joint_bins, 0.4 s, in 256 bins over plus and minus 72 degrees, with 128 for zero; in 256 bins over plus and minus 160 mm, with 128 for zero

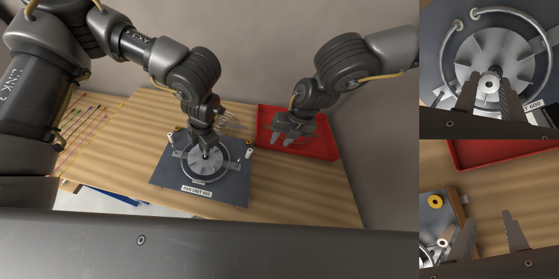R joints 120 34 -120 130 -65 11 13, 419 -236 161, 0 0 -100, -18 -98 0, 36. L joints 110 4 -103 122 -71 10 155, 383 38 148, 1 0 -100, -80 -60 -1, 28. Torso joints 748. Base. Head 3 55. Camera 121 3 583, 57 3 -82, 5 -100 0

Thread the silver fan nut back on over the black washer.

128 128 128 129 128 128 128 84 126 125 127 128 128 126 134 55 128 128 128 128 128 128
